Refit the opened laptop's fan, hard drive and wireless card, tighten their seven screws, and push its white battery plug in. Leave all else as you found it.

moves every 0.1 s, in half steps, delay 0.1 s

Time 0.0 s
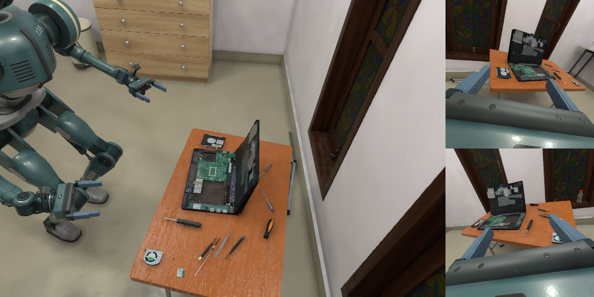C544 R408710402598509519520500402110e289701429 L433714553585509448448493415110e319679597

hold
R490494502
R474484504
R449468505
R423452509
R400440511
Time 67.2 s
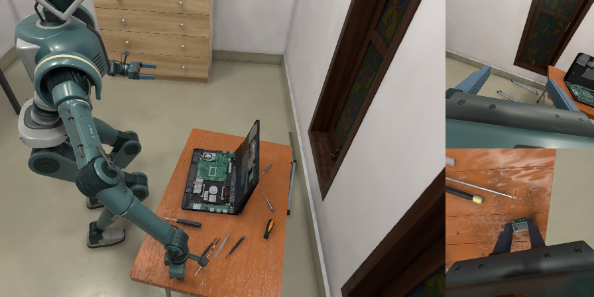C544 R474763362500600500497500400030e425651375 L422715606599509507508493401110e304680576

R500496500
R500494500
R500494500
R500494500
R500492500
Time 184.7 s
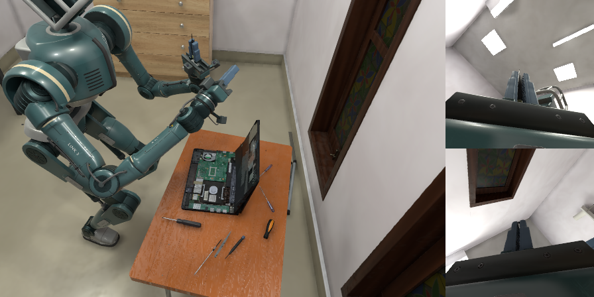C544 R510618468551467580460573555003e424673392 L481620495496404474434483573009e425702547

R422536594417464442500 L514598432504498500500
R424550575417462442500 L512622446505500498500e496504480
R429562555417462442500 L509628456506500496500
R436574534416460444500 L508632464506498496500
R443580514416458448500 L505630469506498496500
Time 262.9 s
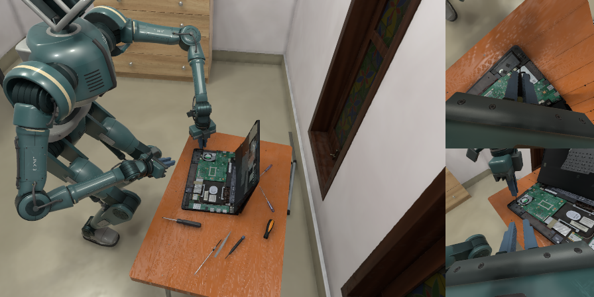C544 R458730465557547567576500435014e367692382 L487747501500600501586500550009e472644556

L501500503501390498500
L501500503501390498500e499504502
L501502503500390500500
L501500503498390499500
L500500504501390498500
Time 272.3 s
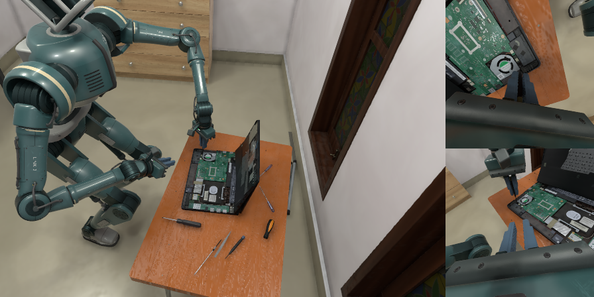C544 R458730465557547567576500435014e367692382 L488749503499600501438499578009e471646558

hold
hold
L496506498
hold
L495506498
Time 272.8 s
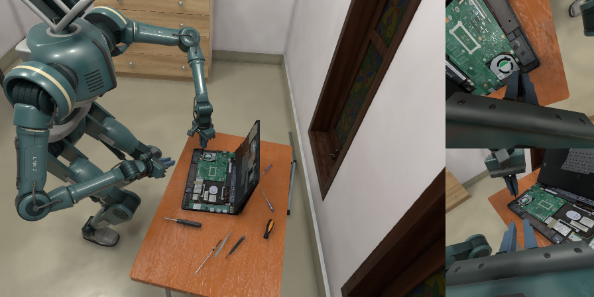C544 R458730465557547567576500435014e367692382 L488749503499600501438499578009e471646558

hold
hold
L496506498499508502500
L498508499499516502500
L498508499499530502500
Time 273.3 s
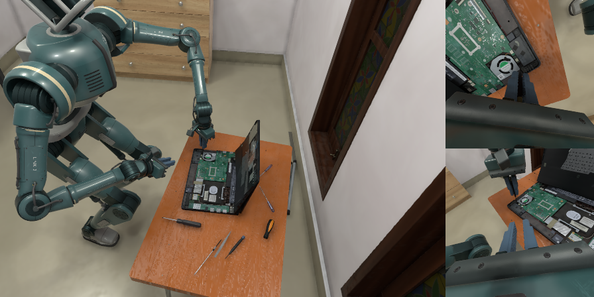C544 R458730465557547567576500435014e367692382 L488749503499600501442499581009e471646558

L498508499499542502500
L499508497499552502500
L499508497499556502500
L498508499500558500500
L498508499498558499500
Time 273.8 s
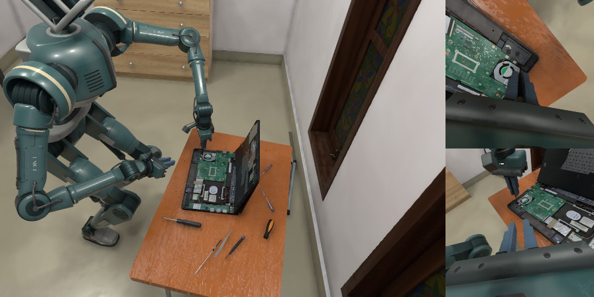C544 R458730465557547567576500435014e367692382 L488749502499600501483499598009e471646557

L498508499499556502500
L498508499499552502500e502498492
L498508499499544502500
L498508499500536500500
L498508499500522500500
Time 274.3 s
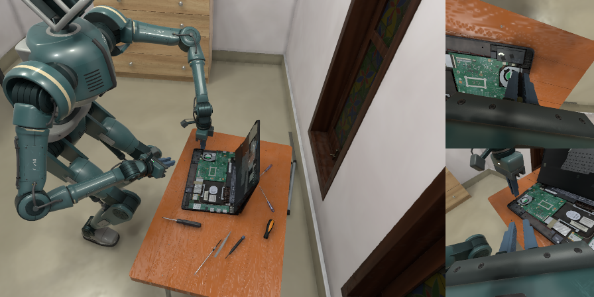C544 R458730465557547567576500435014e367692382 L488749502499600501524500597009e471645556

hold
hold
L497506501500512500500
L496506500500526500500e498510505
L496506500499534502500e495518511
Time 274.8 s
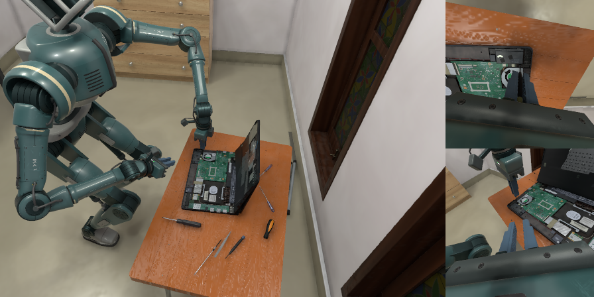C544 R458730465557547567576500435014e367692382 L488749502500600501535499594009e471645556

L495506502499536502500
L495506502499538502500
L495506502501540503500
L495506502501540503500
L497506503500538500500
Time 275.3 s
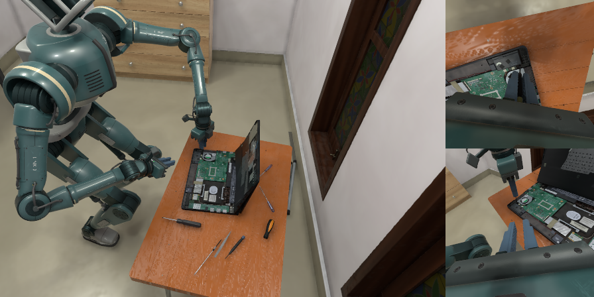C544 R458730465557547567576500435014e367692382 L487749502499600501564500576009e471646557

L497506503500540500500
L497506503501540503500
L497506503501538503500
L497506503500532500500
L498504504500520500500
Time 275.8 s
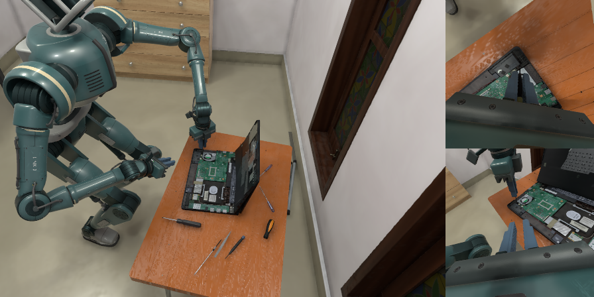C544 R458730465557547567576500435014e367692382 L487749502500600500586500552009e471646557

L499500502
L499496502
L499492502
L500492500
hold
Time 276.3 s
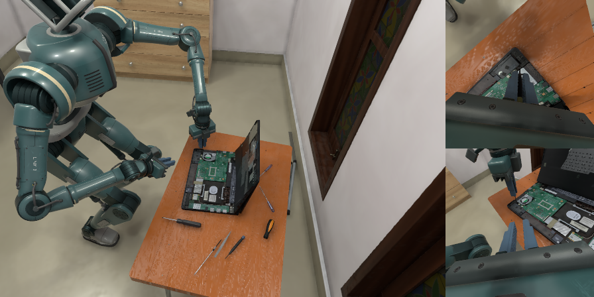C544 R458730465557547567576500435014e367692382 L487747502499600501587500549009e471645558

hold
L500500500500502500500
hold
hold
L501496498500498500500
L501490498500492500500
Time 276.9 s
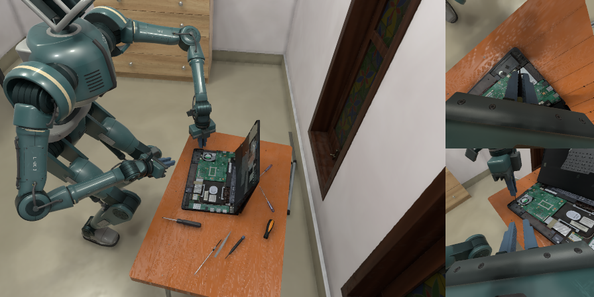C544 R458730465557547567576500435014e367692382 L487747502499600501588500548009e471644558

L504486495500470500500
L510488493500444500500
L516492490501418498500
L517498486501402498500
L518498484501394498500e502504486
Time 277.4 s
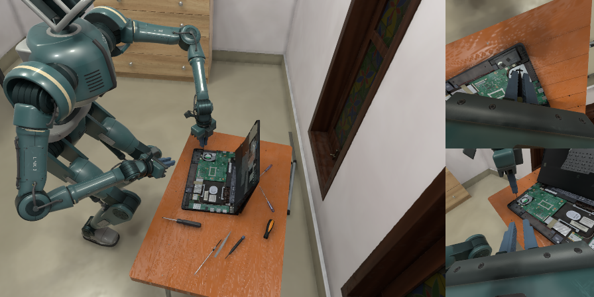C544 R458730465557547567576500435014e367692382 L489745500499600501557500582009e471645557

L517500486501392498500e502504481
L518498484501390498500e501506483
L517500486499390497500e501508489
L517500486499392497500e501508487
L520498485499392497500e501508483
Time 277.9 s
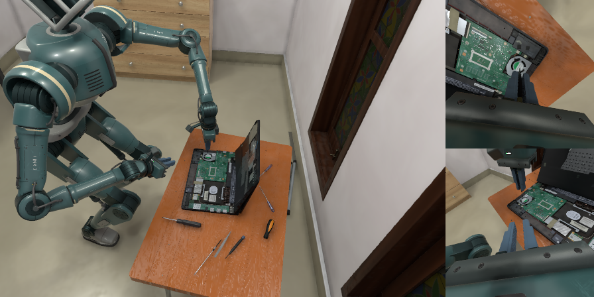C544 R458731465557547567576500435014e367692382 L494745496499600501463499593009e472646553

L520498485500390500500e500510480
L517500486500390500500e501508483
L518500484501392498500
L520498485502394496500
L517500488501404498500
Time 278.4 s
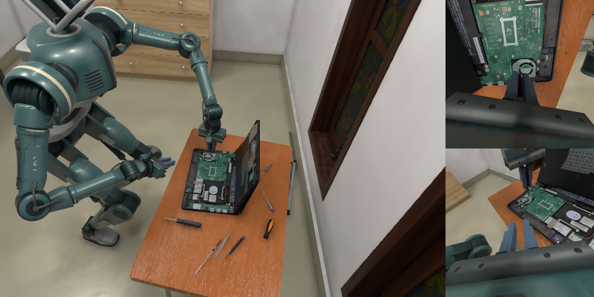C544 R458730465557547567576500435014e367692382 L499744492499600501402499521009e472648548

L513506491499420497500
L508512493499450497500
L502516495500476500500
L501516498
L502512501500498500500
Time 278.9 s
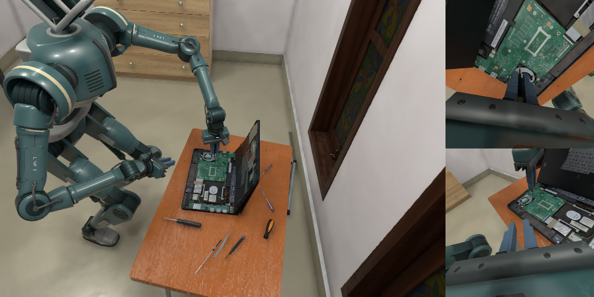C544 R458730465557547567576500435014e367692382 L501747490499600501404499471009e471651545

hold
hold
hold
L499502502
L498504504
L497506503
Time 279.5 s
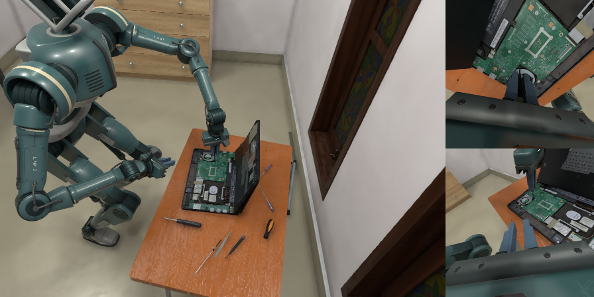C544 R458730465557547567576500435014e367692382 L501748490499600501404500471009e471652545

L499506502500506500500
L500506500500538500500
L500506500499574502500
L500506500499594502500
L500506500499596502500
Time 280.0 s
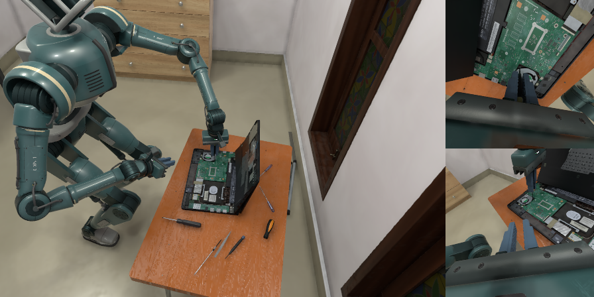C544 R458730465557547567576500435014e367692382 L501749491499600500400499506009e471652546

L502506501499598502500
L502506501500600500500
L502506501500600500500
L503506499500598500500
L501506498499598502500
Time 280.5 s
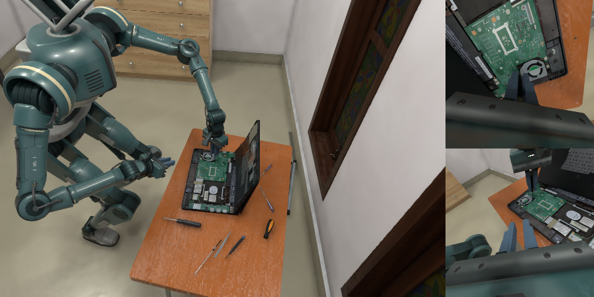C544 R458730465557547567576500435014e367692382 L501749490499600500440499580009e471653545

L501506498500592500500e502498492
L501506498500560500500
hold
L500506500
hold
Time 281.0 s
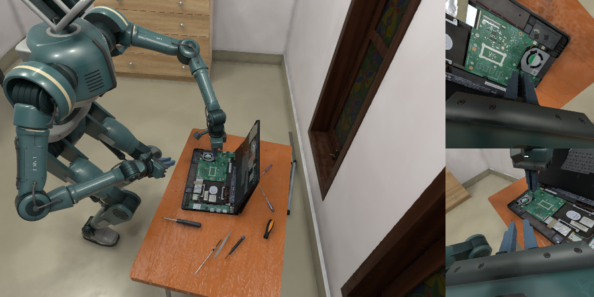C544 R458730465557547567576500435014e367692382 L502749490499600501488499599009e471652544

hold
hold
hold
hold
hold
hold
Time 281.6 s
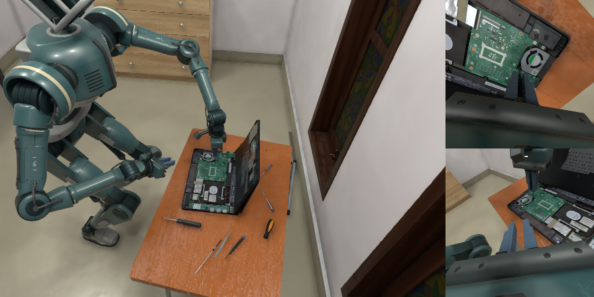C544 R458730465557547567576500435014e367692382 L502749490499600501488499599009e471652544

L500506500500522500500
L498506499500544500500
L498506499500554500500
L497506501499556502500
L497506501499556502500
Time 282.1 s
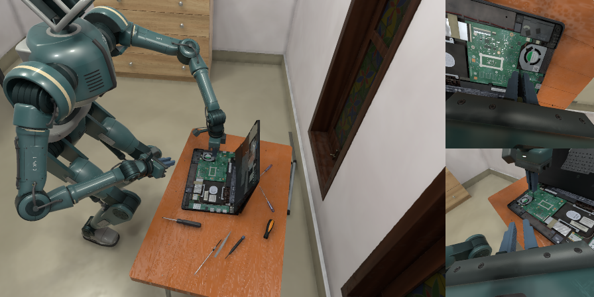C544 R458730465557547567576500435014e367692382 L501749490499600501522499598009e471652544

L496506500499556502500
L496506500500556500500
L497506501499552502500
L497502501499534502500
L497500501
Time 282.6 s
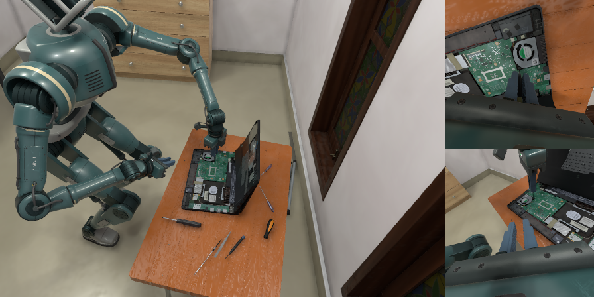C544 R458730465557547567576500435014e367692382 L501749490499600500561500579009e471652545

L498494499
L498490499
L500490500
hold
hold
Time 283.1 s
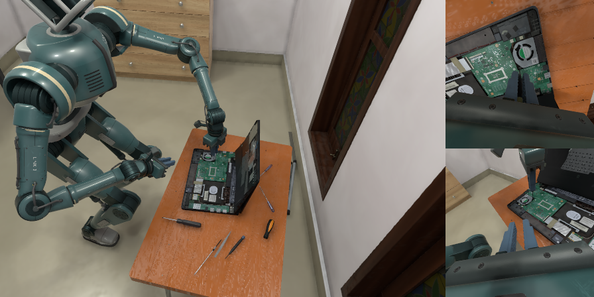C544 R458730465557547567576500435014e367692382 L501747490499600500562500579009e471651546

hold
L500488500
L501474498
L502460490494492499500
L503456479485482500500
L507462461470464497500
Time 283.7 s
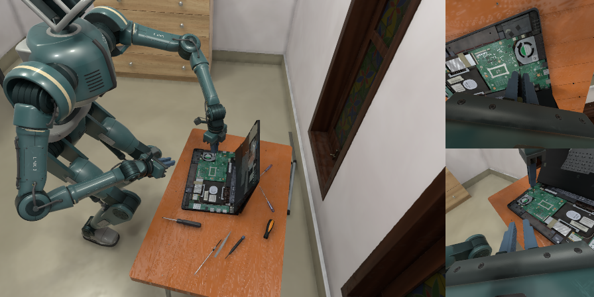C544 R458730465557547567576500435014e367692382 L501740488500600496557504582009e472647549

L510476445457446498500
L514486432443430500500e490516542
L518486427434422505500e485526542
L516478431428420513500e483534543
L518468438425424519500e477542545
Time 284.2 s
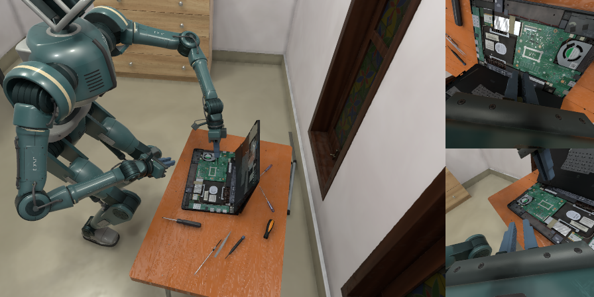C544 R458730465557547567576500435014e367692382 L505734472513586451500549587009e469652559

L519458449420428525500e472548547
L516448459420436531500
L512446473425448534500e462556540
L510448483435460532500e447576533
L509452491440468530500e428600527
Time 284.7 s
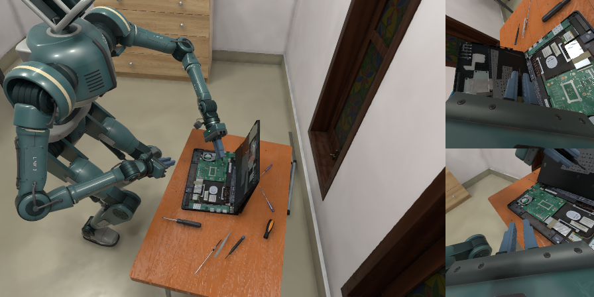C544 R458730465557547567576500435014e367692382 L509721462530547417447581526009e460666569

L505456498446476526500
L502460505454482523500
L502458505457486522500e433570493
L502456505454486523500e435564483
L498446514439488532500e420572472
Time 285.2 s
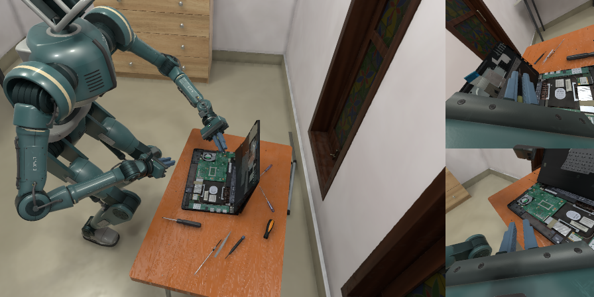C544 R458730465557547567576500435014e367692382 L510710463538516409428567482009e441688570

L494432528425492538500e409574463
L490420546415500542500
L481414560409508546500
R502508510498498510500 L470414574407522545500
R504520524494494522500 L458414582407534541500
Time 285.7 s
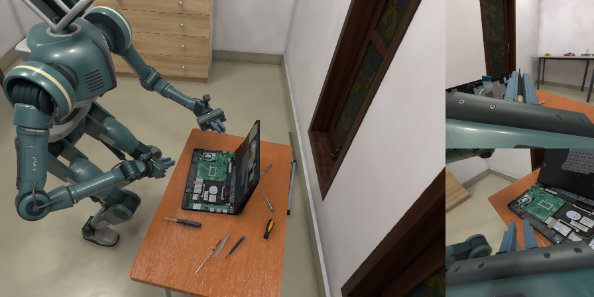C544 R458731465556548567577501436014e368692383 L506691477540465415411507455009e421702563

R509538544485486537500 L447420592411548536500
R511556562473480554500 L435426600415560532500
R516560567452478562500 L424438608423572524500
R516558560434480562500 L413448612431582517500
R520544538423488548500 L413460608443584509500e501484542
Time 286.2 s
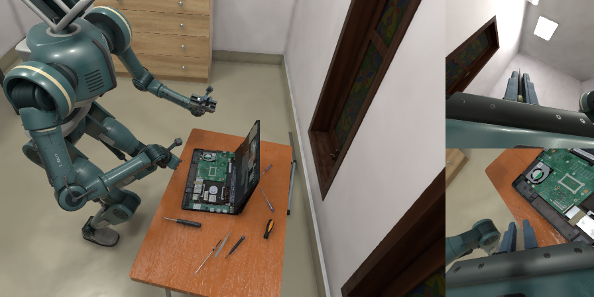C544 R462744480515585550581518445014e397699401 L489673504516419443407468519009e414702568

R524530520420494531500 L415470600453582503500e501484540
R522514506431498517500 L431480578465568499500e502488529
R518506499450500508500e566468563 L450488552477550496500
R511502496472500503500e539476531 L470492526488528497500
L489496510496512498500
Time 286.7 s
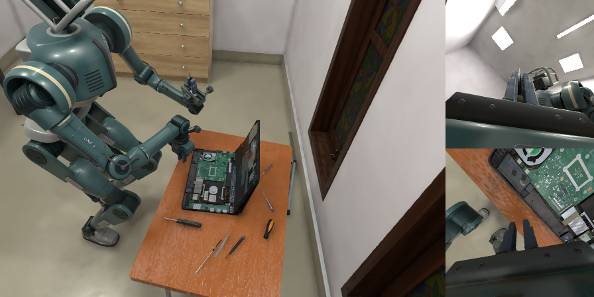C544 R467748482500600500581500441014e420692422 L474669522494406466430480569009e414700575

hold
hold
L499500497
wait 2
L499500497
hold
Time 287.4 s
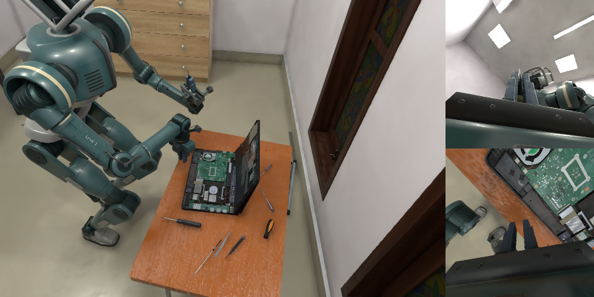C544 R467748482500600500581500441014e420692422 L474668522493406466431480570009e414700575

hold
hold
B499500502
B497500512
B495501524
B494501527
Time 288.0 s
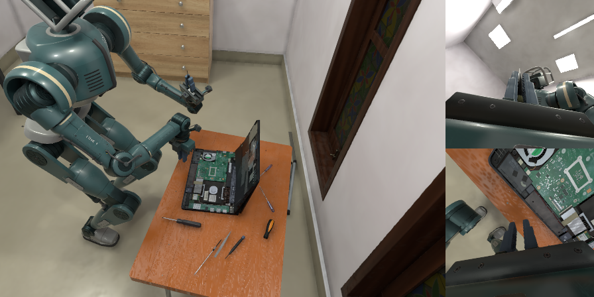C544 R466748486500600500583500444014e422692424 L472668526494406466429480567009e410700577

B496501518
hold
hold
hold
hold
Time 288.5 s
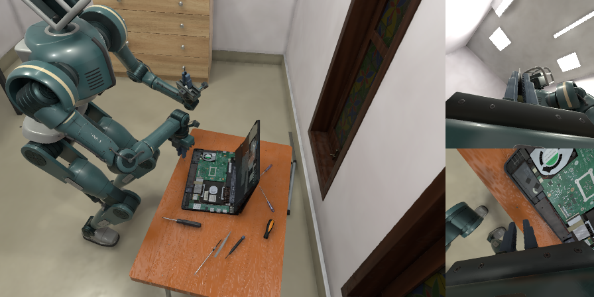C544 R465748489500600500584500446014e423692426 L469668529495406466427480565009e406700578

hold
R501510503
R503524508
R505540513
R506548516
R504546511
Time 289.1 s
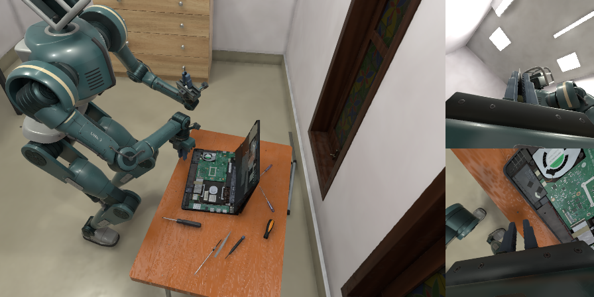C544 R466756492500600500584500446014e422692430 L469668529495406466427480565009e406700578

R503534508
R503524503e506494505
R501516503e512492499
R501508498e508494497
hold
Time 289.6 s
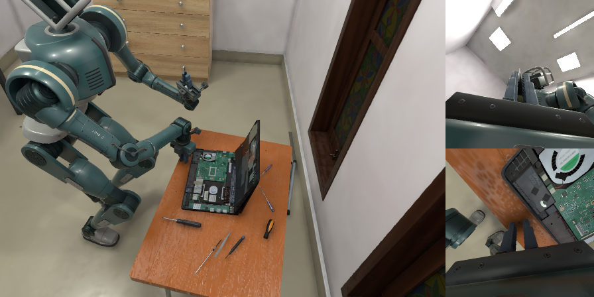C544 R467762493500600500584500446014e424691432 L469668529495406466427480565009e406700578

R501504498
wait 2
R498504499500500500497
hold
R497504501499500502497
hold
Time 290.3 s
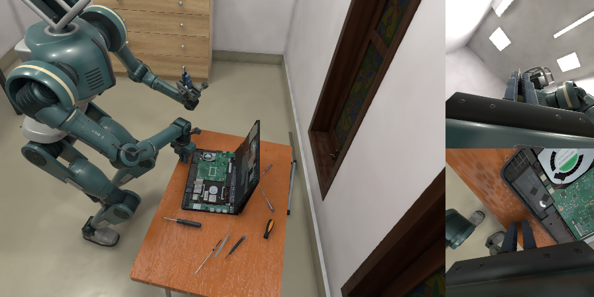C544 R467762492501600500584499446008e424691432 L469668529495406466427480565009e406700578

R497504501499500502497
hold
R497504501502500501500
hold
hold
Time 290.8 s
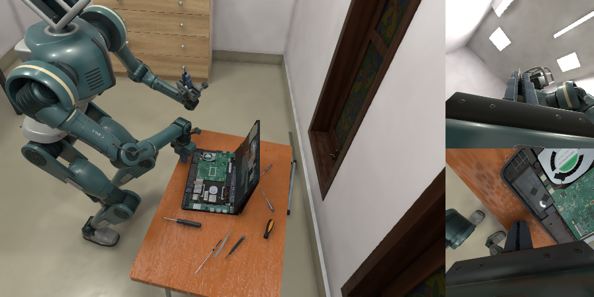C544 R467762492500600500584500446003e424691432 L469668529495406466427480565009e406700578

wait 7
R497498501
R497490501
R500470500
R503448499
R511422496502504501500
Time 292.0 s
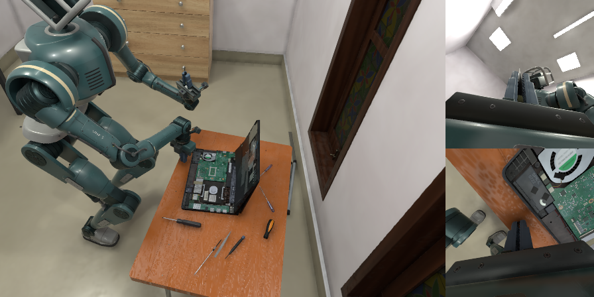C544 R467757493500600500584500446003e425690430 L469668529495406466427480565009e406700578

R519404491504506502500
R533388485508510502500e523476473
R544382481513514501500
R548378478514516502500
R546372477515516500500
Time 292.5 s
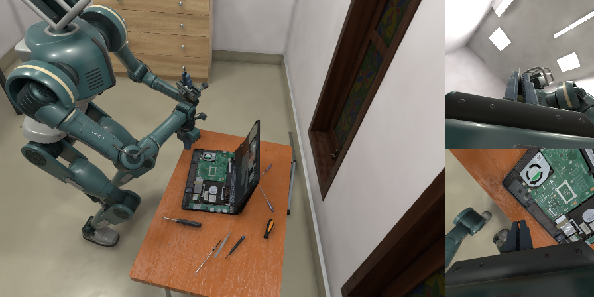C544 R474730489500600508579505439003e431683423 L469668529495406466427480565009e406700578

R539368478515512500500e536450470
R532366477515510500500e542434462
R525366479513508500500e545414450
R516364479514506498500e539406448 L501500498
R507360479514504498500e530404448 L505502485497500501500
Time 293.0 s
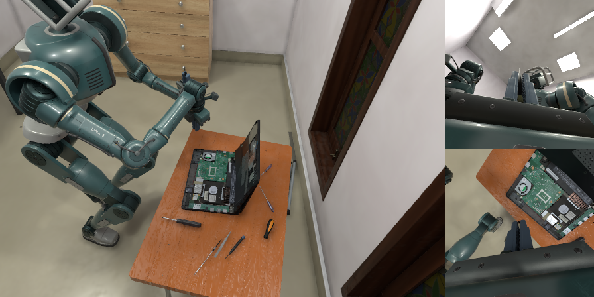C544 R483695483501598521573513433003e441664411 L469668529495406466427480565009e406700578

R499362478514502498500e522404453 L514506465497500503500
R490366478512500497500e515402454 L526512435494498504500
R485378480512500497500e506414459 L534516408494498504500
R484408486510498498500e501432470 L537516385
R487442494507498499500e498462481 L538514374
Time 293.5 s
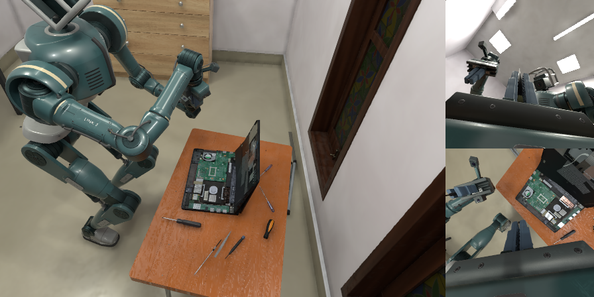C544 R481661477505595532573519434003e444642400 L475671514498405470427481566009e414703562

R492486503e500488496 L534512377504500500500
R498518508e499512502 L529510388508500497500
R501528512500500500500e500514504 L520508417
R500522509 L512504446505500498500
R500510504 L505502474
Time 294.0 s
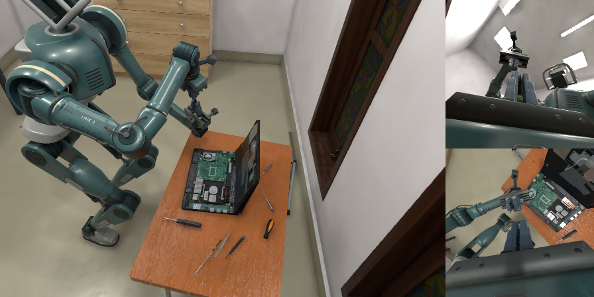C544 R480660479505594534573520435003e444642400 L482674486496406467427481565009e425701543

L502500490503500499500
hold
hold
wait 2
L501500503
hold
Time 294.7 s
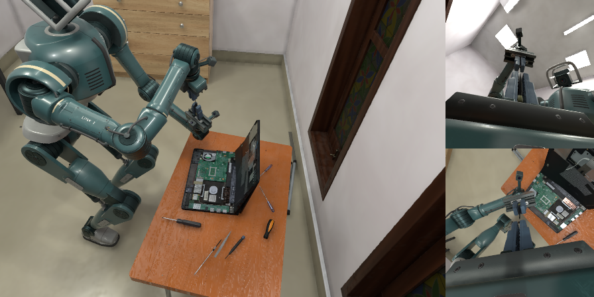C544 R480661479505594534573520435003e444642400 L483674484495406466427480565009e426701542

L501500503
hold
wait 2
B500499496
B500497484
B500493467
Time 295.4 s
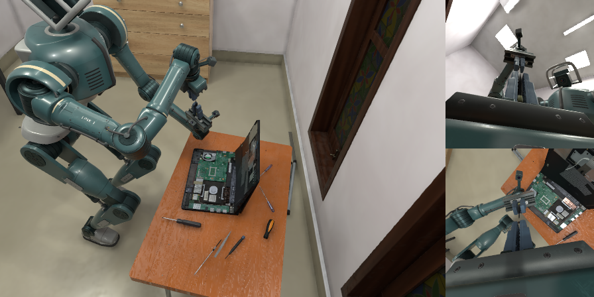C544 R479661478505594534573520434003e443642398 L483674483495406466427480565009e427700541

B499490450
B499488438
B499487432
B499487432
B499488437
